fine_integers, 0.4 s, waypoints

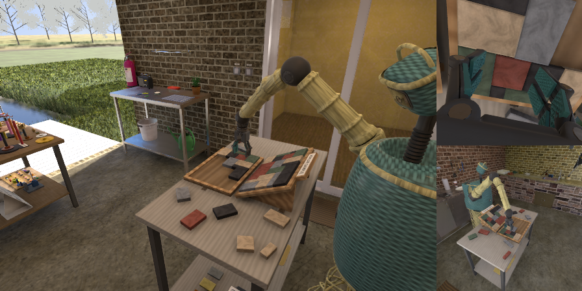R 792 -378 75, 0 0 -100, 100 -6 0, 79. Base. Camera 192 806 756, 49 -76 -43, -84 -54 -1
79222,-37792,7521,-22827,-21561,-36,7892,0,0,0

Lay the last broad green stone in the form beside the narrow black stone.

70099,-49660,7516,-24025,-20263,-91,7893,2,0,5
